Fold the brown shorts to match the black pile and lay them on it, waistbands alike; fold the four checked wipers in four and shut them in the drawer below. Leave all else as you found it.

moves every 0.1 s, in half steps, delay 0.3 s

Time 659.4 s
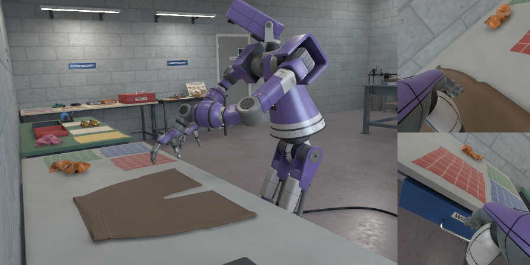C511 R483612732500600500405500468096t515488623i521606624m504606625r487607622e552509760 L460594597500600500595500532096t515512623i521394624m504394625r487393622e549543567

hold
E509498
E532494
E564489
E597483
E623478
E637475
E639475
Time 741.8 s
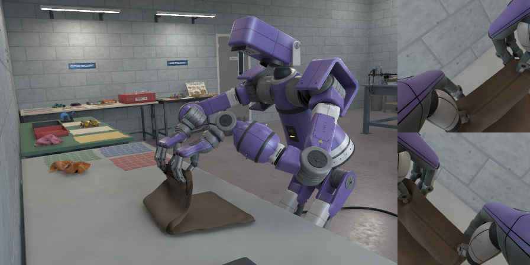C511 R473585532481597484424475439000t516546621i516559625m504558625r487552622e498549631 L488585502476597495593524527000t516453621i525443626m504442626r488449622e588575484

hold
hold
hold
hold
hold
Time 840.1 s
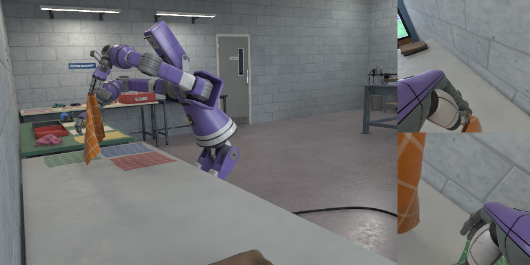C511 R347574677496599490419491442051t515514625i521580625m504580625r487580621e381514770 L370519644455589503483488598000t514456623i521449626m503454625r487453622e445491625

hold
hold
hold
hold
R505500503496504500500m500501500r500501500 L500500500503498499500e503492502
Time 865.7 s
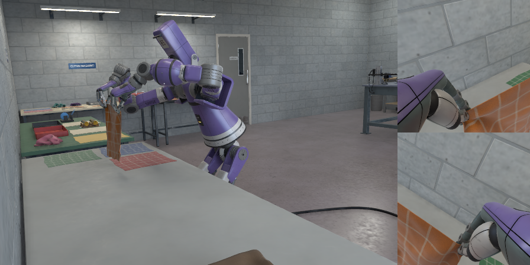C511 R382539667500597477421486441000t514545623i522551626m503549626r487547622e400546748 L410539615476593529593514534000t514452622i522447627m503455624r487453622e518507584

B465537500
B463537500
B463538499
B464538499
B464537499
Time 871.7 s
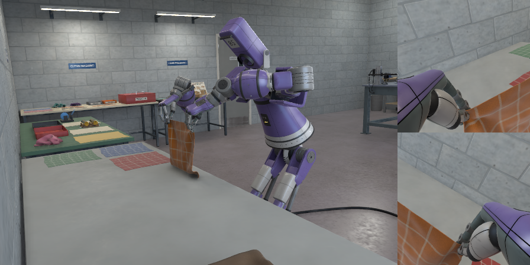C511 R460560638501597477421486441000t514545623i522551626m503549626r487547622e487557727 L488560587476593529593513535000t514452622i522447627m503455624r487453622e594514558

R476522486 L476522486
R476522486 L476520486
R476522486 L476522486
R477522487499500502500 L476522486499500502500
R477522487 L477522487
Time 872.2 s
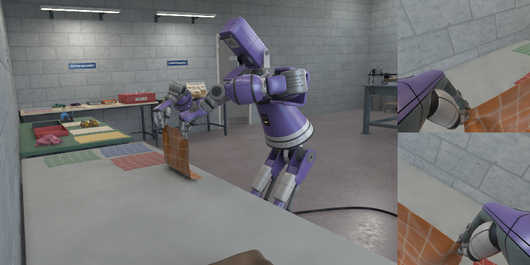C511 R453566634501597477421487441000t514545623i522551626m503549626r487547622e488559725 L481566583476593529593513534000t514452622i522447627m503455624r487453622e588516559

R476522486499500502500 L476522486499500502500e481504505
R475522488 L476524486
R475522488499500502500 L476522486499500502500
R477524487 L477524487
R477522487 L477522487499500502500
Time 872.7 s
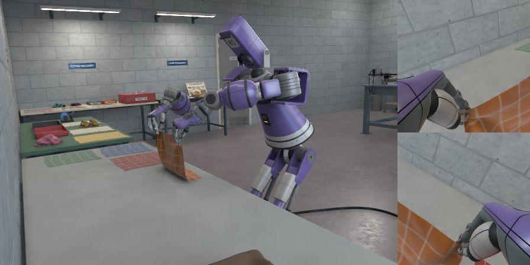C511 R446572631500597476421486441000t514545623i522551626m503549626r487547622e489560722 L474572579475592529593515534000t514452622i522447627m503455624r487453622e582519560

R476522486499502502500 L477524487
R476522486 L476524486499500502500
R477522487499500502500 L476522486
R477524487 L477522487499500502500
R479522488499500502500 L477520487
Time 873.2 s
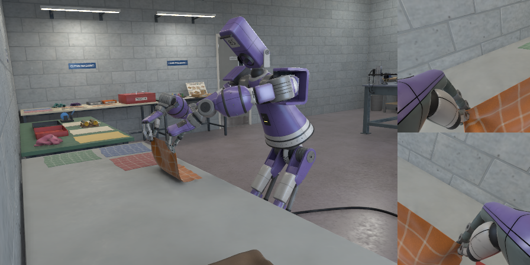C511 R440578627499597476421485441000t514545623i522551626m503549626r487547622e489561718 L468579576474592528593516534000t514452622i522447627m503455624r487453622e576523562

R481520489 L481520489
R484516491499500502500 L484516491499500502500
R488512493 L489512491
L493506496
hold
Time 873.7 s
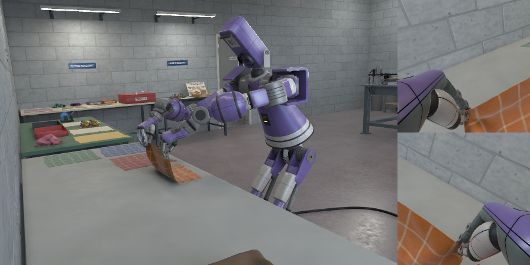C511 R434584624498597475421484441000t514545623i522551626m503549626r487547622e490561714 L462584573473592528593517534000t514452622i522447627m503455624r487453622e571527565

L500500500497498501500
hold
L500500500500500500500
hold
hold
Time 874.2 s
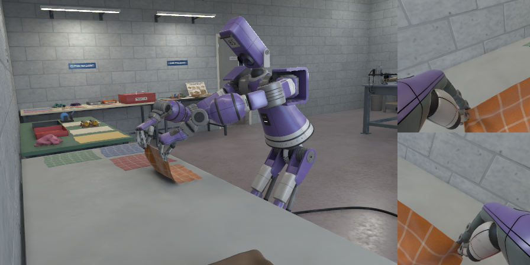C511 R433585624498597475421483441000t514545623i522551626m503549626r487547622e490561713 L461585572472592527592518535000t514452622i522447627m503455624r487453622e570527565

hold
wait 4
R505502503500500504500 L506502501498500503500
R512504507498500508500 L513506505495500504500e511494492
R521508512494500510500 L518510508493502508500e519496490
R526510515493500512500 L523512513491502511500e527506488
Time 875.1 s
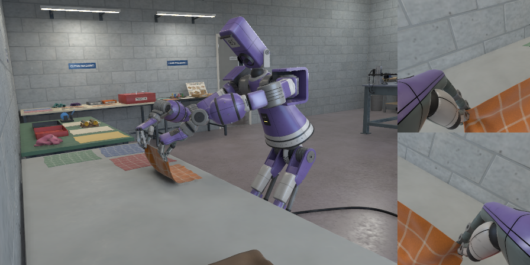C511 R434585624497597475421482441000t514545623i522551626m503549626r487547622e490562714 L462585572472592526592518535000t514452622i522447627m503455624r487453622e570527565

R527510517492502514500e515524543 L525514516490502513500
R530516516492502514500 L527516517490504513500
R531516517492500514500 L527516517490504513500
R531516517492500514500 L525516516490502515500
R530516516492500514500 L524516514491502516500
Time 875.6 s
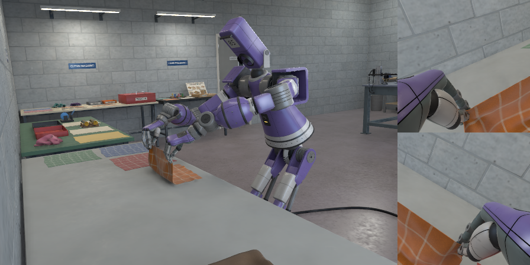C511 R440588628485594469423469444000t514545623i522551626m503549626r487547622e494569724 L467589575463591520590530531000t514452622i522447627m503455624r487453622e578532562

R528518516491500516500 L526518515490502515500
R528518516490502517500 L526518515489500517500
R529520518492502518500 L525518516490500517500
R529520518492500518500 L524520514490500517500
R528522516490500517500 L524520515489500519500
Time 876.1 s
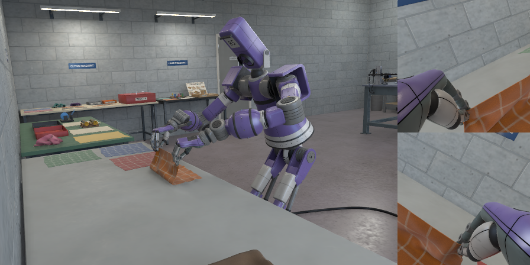C511 R448592632471588462429454447000t514545624i522551626m503549626r487547622e503578733 L474593579451586512585545526000t514452622i522447626m503455624r487453622e590546562

R528522516490502517500 L524520514488500518500
R528522516490502517500 L524522514488500518500
R528522516490500517500 L524522515489502519500e536552527
R528524516490500517500 L525522516490500517500
R526524515490502517500 L524520515490500517500
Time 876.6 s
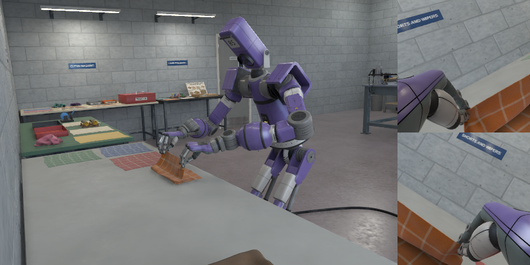C511 R455597636457578455437438452000t514545624i522551626m503549626r487547622e516587740 L480597583437578503576561521000t514452622i522447626m503455624r487453622e600561566

R528524516491502516500e568528506 L524522515490500517500
R526524515493500517500e570526502 L522522514491500516500
R526524515493500517500 L522522514493500517500
R524522515492500514500 L520518513494500515500
R523520513493500512500 L521520512493500512500
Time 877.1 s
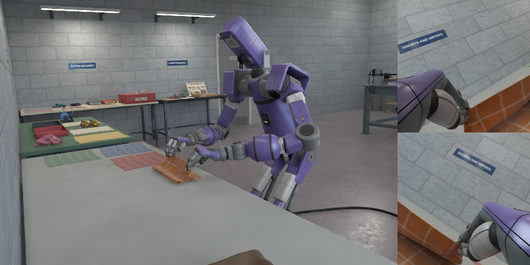C511 R462603641445566449448425458000t514545624i522551626m503549626r487547622e534595742 L487603587425567497565574515000t514452622i522447626m503455624r487453622e610575576

R517516510494500510500 L517518507494500510500
R512514507496500507500 L512516507496500507500
R506508506 L506506506497500505500e506510515
R502502501499502502500 Le502504505
R500500500
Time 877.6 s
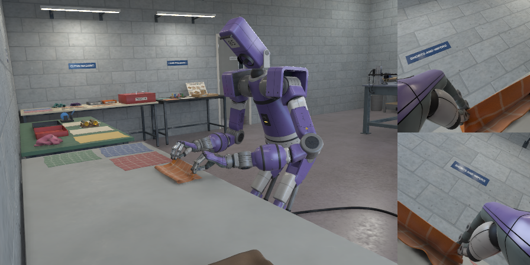C511 R467607644439557446457418462000t513545624i522550626m503549626r487547622e554600736 L491607589419558494557581511000t514452622i522447626m503455624r487453622e617587591

hold
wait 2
Li497524489
Rt505526486i498484492m501493495r500503500 Lt504479489i498519492m502505497r500497500
Rt503506496i499499499m501504499r500511501 Lt502497498i499504498m501493501r500489501
Rt502488500i500511500m501510499r500514501 Lt501516502i500491499m500480503r500485501
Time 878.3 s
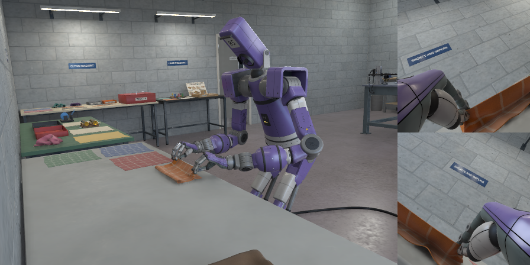C511 R467608644438557446457418463000t513545624i522550626m503549626r487547622e557601735 L491607590418557494556582511000t514452622i522447626m503455624r487453622e618588591

Rt502482502i500515501m500512501r500514500 Lt500521503i500488499m500484501r500484501
Rt501480502i500514499m501515500r500510499 Lt500525503i499488499m500485501r501492499
Rt500491501i500506499m500509500 Lt500512501i499494499m501492499r500496499
Rt500498500m500504500 Lt500502500i500499500m500496500r500499499
Ri500498500m500500501 Li500502500
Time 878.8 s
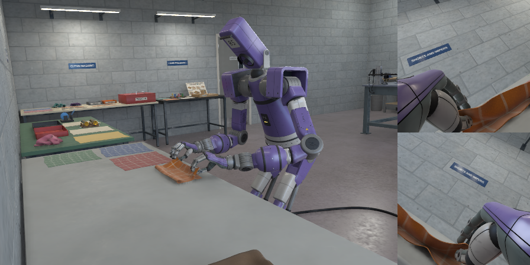C511 R467608644438557446457418463020t515529625i521566626m504563625r487564622e557601735 L491607590418557494556582511019t515471625i521435626m504438625r487435623e618588591

Rt500501500 Lt500498500
Rm500499500
hold
Ri500501500 Li500499500r500499500
R507500504 L507500504
R516500509t500499500m500501500r500501500 L516500509t500501500m500499500r500499500
R526500515i500501500 L527500513i500499500r500499500
R533498518 L535500515
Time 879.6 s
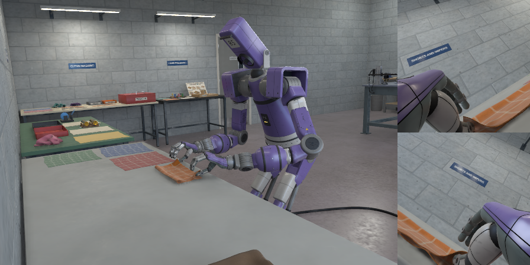C511 R467608644438557446457418463024t515527625i521566625m504566625r487566621e557601735 L492607590418557494556582510023t515472624i521434625m504434625r487433622e618588591

R539492524502500497500t500498500i500502500m500502500r500502500 L544496515500498496500t500502500i500498500m500498500r500498500
R542486528504500493500t500499500i500501500m500501500r500501500 L549486515500496491500t500501500i500499500m500499500r500499500
R534480521506496490500t500497500i500503500m500503500r500503500 L544478511501494489500t500503500i500497500m500497500r500497500
R521476512509492489500t500499500i500501500m500501500r500501500 L534474501502494488500t500501500i500499500m500499500r500499500
R507472499513486489500t500497500i500502500m500503500r500503500 L525474491503496486500t500503500i500498500m500497500r500498500
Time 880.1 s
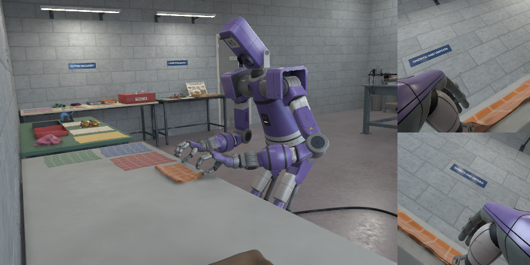C511 R476607649439559447455419462027t515526625i521568625m504568625r487568621e563598744 L501607593420559493558581511027t515474625i521432625m504432625r487431622e628586594

R501472489515478490500t500499500i500501500m500501500r501501500 L521472482504498484500t500501500i500499500m500499500
R499470481517474489500t500498500i500502500m500502500r501502500 L521468475504498484500t500503500i500498500m500498500r500498500
R499468477519474490500t500499500i500501500m500501500r500501500 L521466470504498484500t500501500i500499500m501500500r500499500
R499468470519474490500t500498500i500502500m500502500r500502500 L521466466504496484500t500502500i500498500m500498500r500498500
R501470466517474489500t500499500i500501500m500501500r500501500 L520468463504496484500t500501500i500499500m500499500r500499500
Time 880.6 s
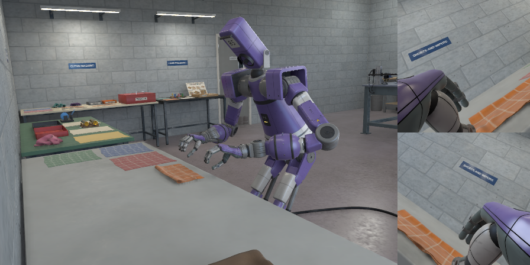C511 R480600650452569447454428448032t515523625i521570625m504571625r488571621e535587760 L510600591428569491567572516032t515477625i521430625m504429625r487429622e632570578

R500470463518474487500t500498500i500502500m500502500r500502500 L519468462504498484500t500502500i500498500m500498500r500498500
R499472461518476487500t500499500i500501500m500501500r500501500 L518468460504498484500t500501500i500499500m500499500r500499500
R499476456517476489500t500498500i500502500m500502500r500502500 L516472463504496484500t500502500i500498500m500498500r500498500
R502480455517474489500t500499500i500501500m500500499r500501500 L515476465504496484500t500501500i500499500m500499500r500499500
R501486457517474491500t500498500i500502500m500502500r500502500 L510480469504498484500t500502500i500498500m500498500r500498500
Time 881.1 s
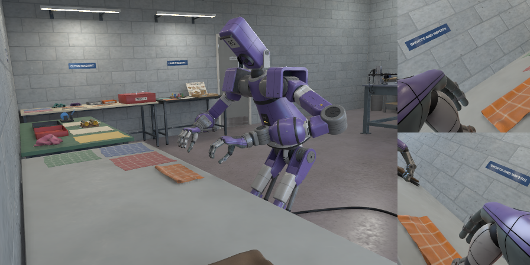C511 R481592641471583451462444426037t515521625i521573626m504573626r488574622e507571756 L516591582440579492577561520037t515479624i521427626m504427625r487426622e633549567

R501492457516474493500t500499500i500501500m500501500r500501500e448450453 L508484473503498486500t501501500i500499500m500499500r500499500
R503496458515474497500t500498500i500501500m500502500r500501500 L507488474504496489500t501502500i500499500m500499500r500499500
R503498458515476502500 L506490476503496490500t500501500
R505500455514476503500i500501500r500501500 L505490478502496492500t500501500i500499500m500499500r500499500
R503502454514476503500 L506490481502494492500
